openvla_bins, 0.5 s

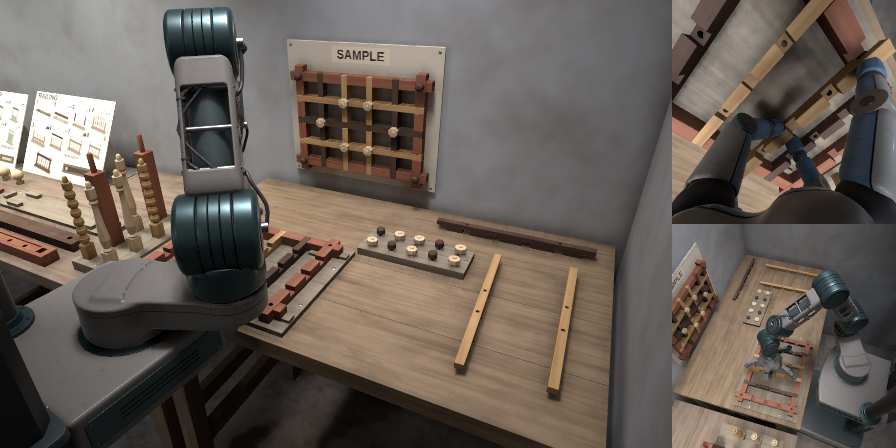R -243 26 1096, -8 86 51, -88 -30 36, 9, tips 0 -14 157, 115 0 145, 0 14 157, -117 0 144. Base. Camera 1410, -3 -87 -48

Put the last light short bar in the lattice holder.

129 137 133 130 127 130 0 128 128 128 128 128 128 128 128 128 128 128 128 128 128 128
